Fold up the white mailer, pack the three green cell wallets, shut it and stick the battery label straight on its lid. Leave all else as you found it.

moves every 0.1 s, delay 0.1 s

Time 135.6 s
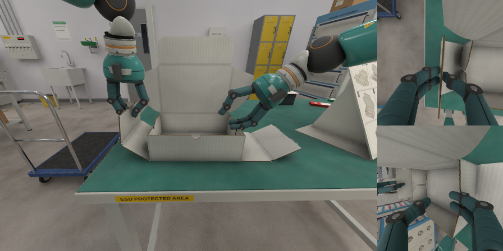C525 R529540336426566512567574509035t500473646i512525647m488526647e613476272 L459535338490598517600510501000t500510645i512493646m488493647e409458283 E500526

L497501502500502485500t500504500i500496500m500496500
Ri500523502m500513501 L497501502499503481500t500512500i500487500m500487500
L497499502499504478500t500519500i500480500m500480500
L496499503499504477500t500517500i500480500m500480500
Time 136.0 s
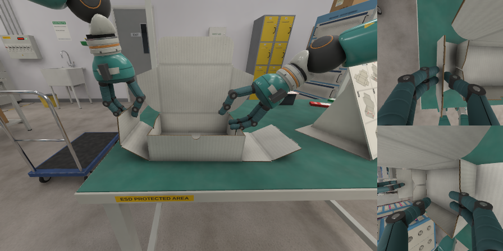C525 R529540336426566512567574509035t500473646i512525647m488526647e613476271 L459535338515598517599486497016t500518646i512485646m488485647e397462276 E500526

L495498503499504477500
L494498502499504477500
Rm500513501 L493497502500503478500
L491497503500503479500
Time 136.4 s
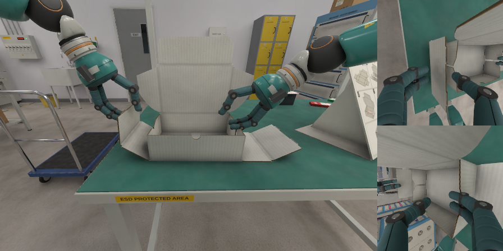C525 R529540336426566512567574509035t500473646i512525647m488526647e613476271 L457533338547587514588454492046t500532646i512469646m488469647e387470269 E500526

L490498503500503481500
Rm500512501 L489499503499503483500e491516490
Ri500524501 L486499503499502487500
L484501503500501491500
